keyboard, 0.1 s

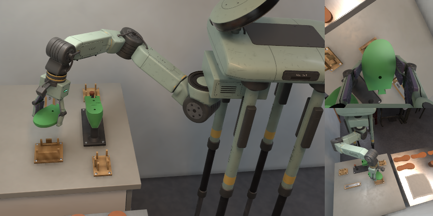R -295 931 1201, -18 98 -11, -90 -12 42, 75. Base. Camera 1072, 5 58 81, 100 -9 0

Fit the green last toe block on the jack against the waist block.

> d1 r4 w6 e4 j1 x9
